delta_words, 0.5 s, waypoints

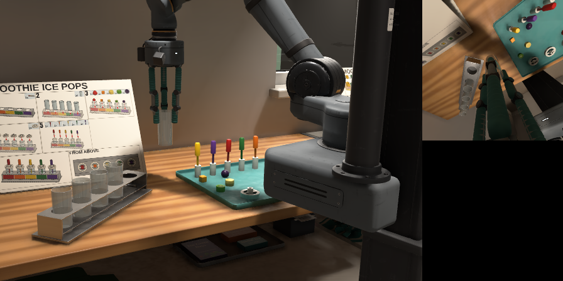R -116 253 1343, 1 100 -1, 78 0 63, 39. Base. Camera 445, 0 23 97, 100 -2 0

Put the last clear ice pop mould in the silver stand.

R left 84 down 41 near 53 tipaway 0 close 5 B500500500
